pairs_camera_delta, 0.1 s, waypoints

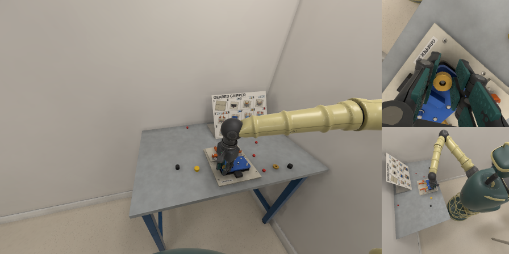R 159 198 619, 0 82 57, -59 -46 67, 26. Base. Camera 576, 0 -82 -57

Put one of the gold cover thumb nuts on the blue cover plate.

position x=-3 y=-3 z=+4 rotation rx=+0.0 ry=+20.7 rz=+14.9 grip=-26 | base forward=+0 left=+0 turn_left=+0.0
